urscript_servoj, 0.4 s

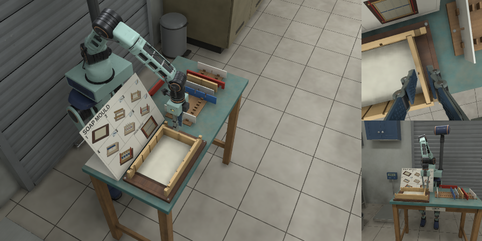R joints 22 35 32 105 -24 47 13, 507 22 120, -2 1 -100, -15 99 1, 24. Torso joints 389. Base. Camera 1171 -824 1395, -40 52 -76, 80 60 -1
servoj([0.3878, 0.6184, 0.5510, 1.8400, -0.4128, 0.8153, 0.2235])
rq_move(210)
set_torso([0.389])
set_base([0.000, 0.000, 0.0000])

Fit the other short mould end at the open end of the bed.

servoj([0.2254, 0.5534, 0.5979, 1.8893, -0.3880, 0.8348, 0.4220])
set_base([0.000, 0.000, 0.0001])
